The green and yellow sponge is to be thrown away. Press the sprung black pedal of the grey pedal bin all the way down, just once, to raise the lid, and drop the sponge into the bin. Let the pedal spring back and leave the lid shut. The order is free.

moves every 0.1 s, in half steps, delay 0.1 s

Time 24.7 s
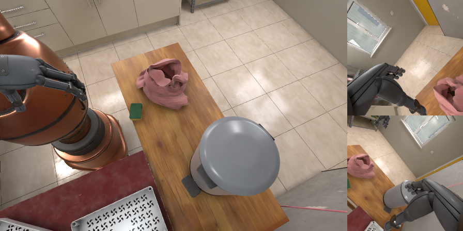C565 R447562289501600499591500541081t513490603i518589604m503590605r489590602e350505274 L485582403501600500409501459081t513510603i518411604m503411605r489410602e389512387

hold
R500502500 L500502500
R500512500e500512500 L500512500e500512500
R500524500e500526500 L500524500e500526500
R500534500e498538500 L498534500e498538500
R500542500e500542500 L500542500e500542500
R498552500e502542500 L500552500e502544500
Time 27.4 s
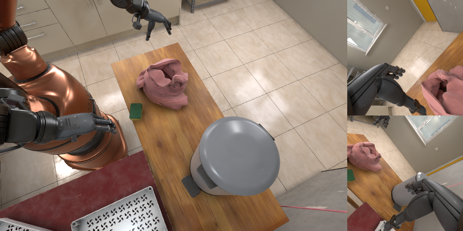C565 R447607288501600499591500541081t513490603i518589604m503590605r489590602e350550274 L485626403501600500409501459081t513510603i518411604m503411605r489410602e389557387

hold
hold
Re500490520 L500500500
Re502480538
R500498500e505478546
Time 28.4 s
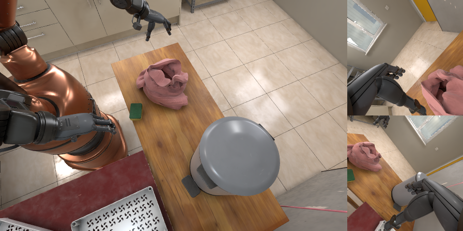C565 R447607289500600499591500541081t513490603i518589604m503590605r489590602e352544287 L485627403501600500409501459081t513510603i518411604m503411605r489410602e389557387

Re511486543
R500498498500502498500e513488543
Re518486552
Re519488548
Re519492544
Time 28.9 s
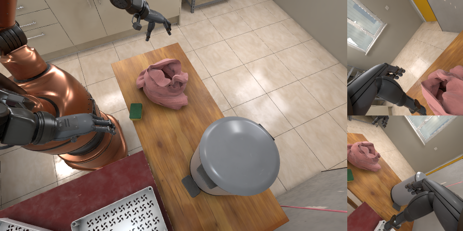C565 R447607288501600499592500540081t513490603i518589604m503590605r489590602e356540298 L485627402501600500409501459081t513510603i518411604m503411605r489410602e389557387

Re521494546
Re523494548
R500498500e525496548
Re527498547
R498498500e531498549
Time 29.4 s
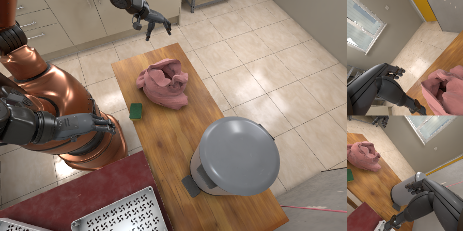C565 R447607289501600499591500540081t513490603i518589604m503590605r489590602e362538311 L485627403501600500409501459081t513510603i518411604m503411605r489410602e389557387

Re533500549
R499516512500502500500
R501542530500506500500
R501564546500508500500
R502578554500512500500e498500498
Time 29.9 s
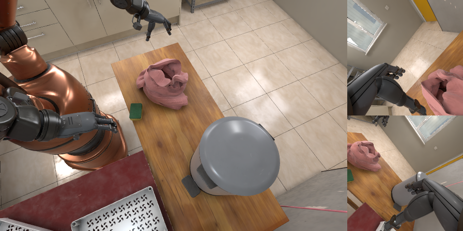C565 R447612292500600499592500539081t513490603i518589604m503590605r489590602e367539320 L485627403501600500409500459081t513510603i518411604m503411605r489410602e389557387

R518580558500514500500e514498484
R538574558500514500500e536494462
R550570557500514500500
R552572557500512502500
R546570557500510500500
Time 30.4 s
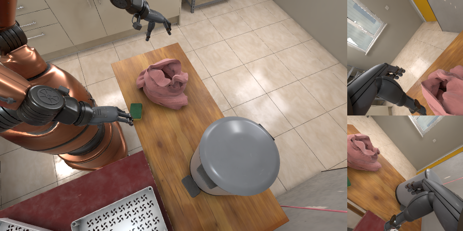C565 R453630305500600499596500529081t513490603i518589604m503590605r489590602e373538312 L485627403501600500409501459081t513510603i518411604m503411605r489410602e389557387

R538568556500510500500
R526572556498510502500
R522578560498510500500e633588383
R515584565498508498500e642606419
R503586566498508498500e640614455
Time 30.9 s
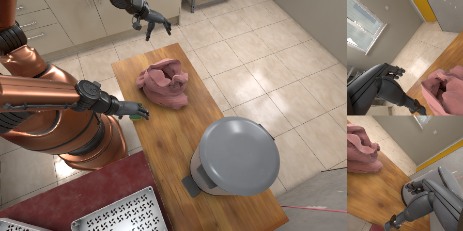C565 R464651323500600500598500518081t513490603i518589604m503590605r489590602e402550278 L485627403501600500409501459081t513510603i518411604m503411605r489410602e389557387

R492586561498508500500e629614484
R482588556500510500500e616614510
R474588555500510498500e604614529
R463586552498510498500e591612543
R455584547498510500500e576608552
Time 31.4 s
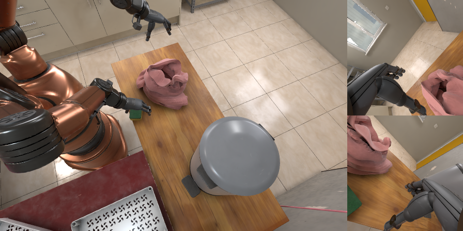C565 R462674339500600500600500509081t513490603i518589604m503590605r489590602e435581275 L485627403501600500409501459081t513510603i518411604m503411605r489410602e389557387

R446582542500508500500e561610560
R452580541500506500500e547604565
R469580548500504500500e537598564
R487574550e524586560
R496562543e513570549
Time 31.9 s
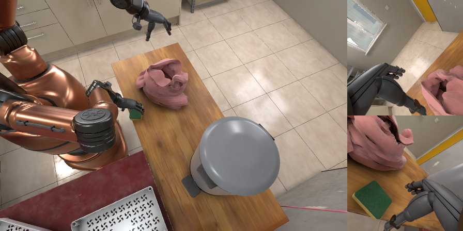C565 R450697352500600500600500502081t513490603i518589604m503590605r489590602e450609291 L485627403501600500409501459081t513510603i518411604m503411605r489410602e389557387

R499542528
R499520514
hold
R500498500
hold
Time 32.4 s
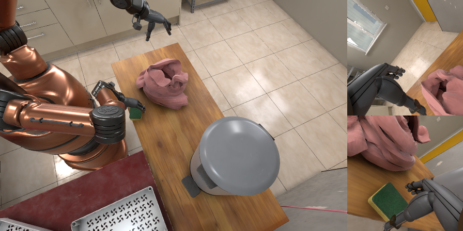C565 R450707359500600500600500502081t513490603i518589604m503590605r489590602e452620299 L485627403501600500409500459081t513510603i518411604m503411605r489410602e389557387

hold
R502518504
R505536510500502498500
R503546508
R500546502500500500500
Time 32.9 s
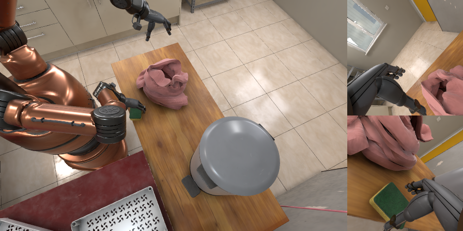C565 R451710359500600500600500501081t513490603i518589604m503590605r489590602e453622300 L485627403501600500409501459081t513510603i518411604m503411605r489410602e389557387

R500534500
R500518500e498520496
R498508500e498514498
hold
hold
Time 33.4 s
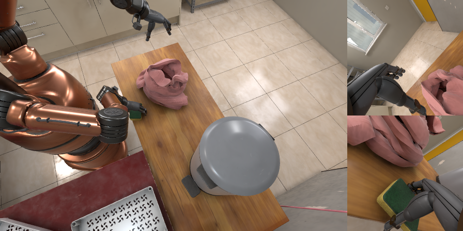C565 R451718360500600500600500501081t513490603i518589604m503590605r489590602e452629301 L485627403501600500409500459081t513510603i518411604m503411605r489410602e389557387

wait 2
Rt500505501i500495501m500494500r500494500
Rt500512501i500488501m500488500r500488500
Rt500512501i500487501m500488500r500488500
Rt500512500i500489500m500488500r500488500
Rt500511500i500489500m500488500r500488500
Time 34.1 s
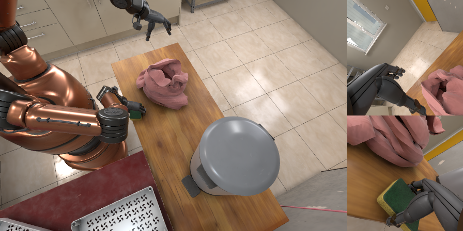C565 R451718360500600500600500501067t513499605i518578606m503580605r490580602e452629302 L485627403501600500409501459081t513510603i518411604m503411605r489410602e389557387

Ri500494500m500492500r500493500
Rt501522498i500489499m500494499r500495500
Rt503543488i499478496m500489497r500496500
Rt506554476i499468492m500483496r500495500
Rt505545477i500471491m500482496r500491500
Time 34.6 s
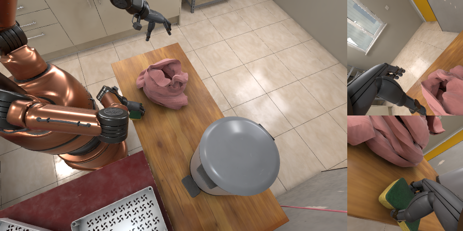C565 R451718360500600500600500501038t514517604i517566605m503569605r489571602e452629301 L485627403501600500409500459081t513510603i518411604m503411605r489410602e389557387

Rt503528486i500477493m500485497r500487500
Rt500511496i500485496m500490499r500487500
Rt499503501i499489498m500494500r500490500
Rt499499503i500492499m501496501r500492499
Rt498495504i500496500m501498501r500493499
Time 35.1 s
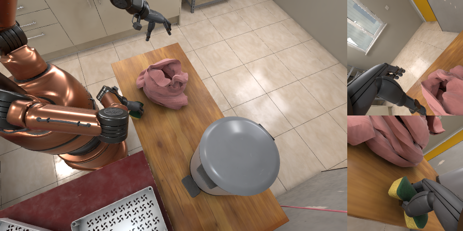C565 R451718360500600500600500501003t516539598i517554604m503554603r489558603e452629302 L485627403501600500409500459081t513510603i518411604m503411605r489410602e389557387

Rt498496502r500493499
Rt498498501i501497500m500499500
Rt499502500i501497500r501494499
Rt499503500i500497500m500499500r501497499
Ri500497500r501497499
